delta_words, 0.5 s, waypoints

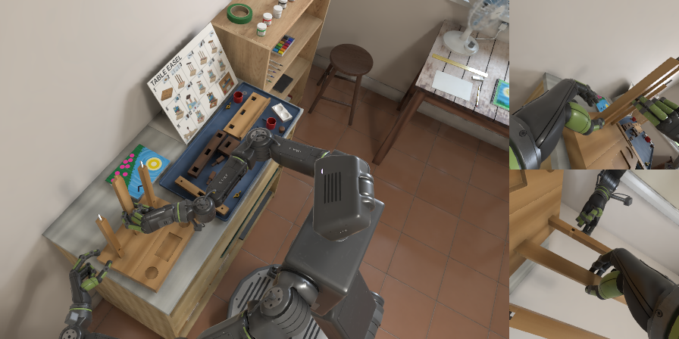R -268 1074 515, -85 15 50, -51 -3 -86, 24, tips 13 29 126, 22 68 125, 2 69 124, -10 40 66, -22 39 60. L -347 1147 386, 56 8 82, 82 9 -57, 32, tips 15 -23 125, 24 -70 126, 6 -71 126, -10 -40 66, -21 -39 60. Base. Camera 1276, 8 84 54, 100 -10 0

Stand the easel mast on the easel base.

R down 25 close 15t500526492i500488496m501489496r500500500l501500499 L close 1t500500500i500500500m499501500r500500500l500500500 B500500500
